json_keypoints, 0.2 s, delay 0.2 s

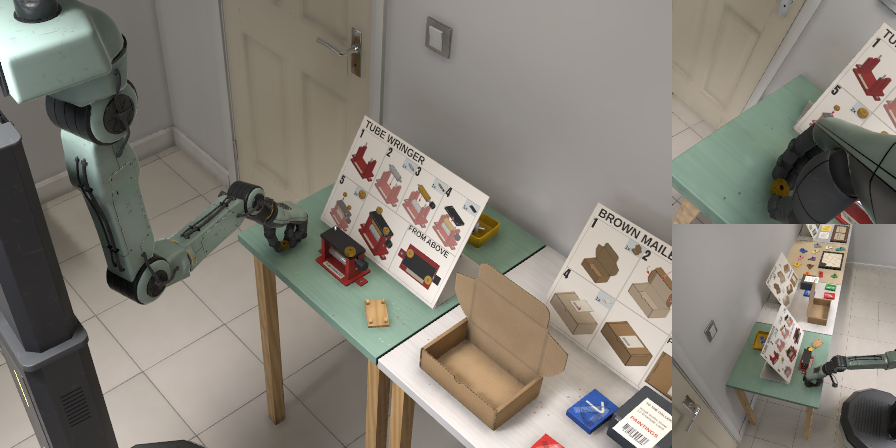R 534 159 19, 0 0 -100, 99 14 0, 17, tips 20 37 148, 31 74 150, 8 72 149, -13 48 76. Base. Camera -308 -1191 1479, 45 60 -66, 80 -60 0
{"arm": {"points": [533.9, 158.7, 138.8, 515.6, 156.3, 18.8, 552.3, 161.5, 18.9], "thumb": [19.8, 37.1, 147.8], "index": [30.9, 73.9, 149.5], "middle": [8.0, 72.5, 149.4], "ring": [-13.2, 48.3, 75.7]}, "base": [0.0, 0.0, 0.000]}

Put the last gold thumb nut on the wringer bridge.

{"arm": {"points": [534.0, 158.7, 183.7, 523.1, 157.4, 63.7, 545.2, 160.6, 63.7], "thumb": [21.2, 50.3, 143.9], "index": [29.8, 67.1, 147.5], "middle": [7.9, 65.9, 146.6], "ring": [-13.2, 48.8, 71.5]}}
